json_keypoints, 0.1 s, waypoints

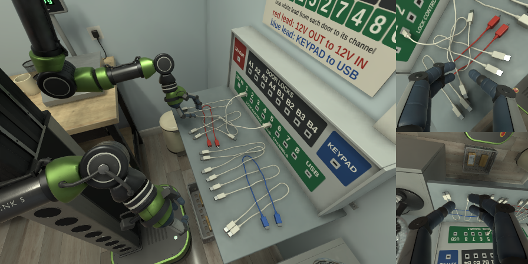R 248 -261 166, 36 8 -93, -21 98 0, 23, tips 0 -21 146, 12 20 147, -12 20 147. L 411 152 91, 62 -15 -77, -72 -50 -48, 23, tips 0 21 145, 12 -20 147, -12 -20 147. Base. Camera 267 -428 657, 16 62 -76, 95 -30 -5
{"right": {"points": [204.8, -270.2, 277.9, 252.5, -282.2, 166.3, 243.5, -240.0, 166.3], "thumb": [0.0, -20.7, 145.6], "index": [11.5, 19.6, 146.9], "middle": [-11.5, 19.6, 146.9]}, "left": {"points": [336.4, 169.3, 183.2, 395.2, 140.7, 80.3, 426.2, 162.5, 101.1], "thumb": [0.0, 20.6, 145.1], "index": [11.5, -19.8, 146.6], "middle": [-11.5, -19.6, 146.6]}, "base": [0.0, 0.0, 0.000]}

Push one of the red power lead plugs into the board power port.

{"right": {"points": [204.6, -270.9, 277.7, 252.5, -282.5, 166.1, 243.4, -240.0, 166.3], "thumb": [0.0, -20.9, 145.7], "index": [11.5, 20.0, 147.0], "middle": [-11.5, 20.0, 147.0]}, "left": {"points": [340.5, 174.4, 163.6, 409.3, 118.0, 80.3, 434.7, 115.0, 114.1], "thumb": [0.0, 20.3, 145.2], "index": [11.5, -19.5, 146.6], "middle": [-11.5, -19.1, 146.7]}, "base": [0.4, 0.0, 0.000]}
